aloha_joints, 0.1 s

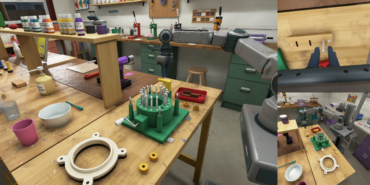R joints 68 79 92 84 -79 93 -150, 579 -270 961, 0 0 -100, -23 -97 0, 20. Torso joints 532. Camera 316 643 1312, 39 -80 -44, -91 -42 -4
[1.188, 1.376, 1.609, 1.464, -1.383, 1.632, -2.626, 0.18, 0.532]

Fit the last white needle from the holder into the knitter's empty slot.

[1.190, 1.374, 1.610, 1.468, -1.381, 1.632, -2.624, 0.00, 0.532]
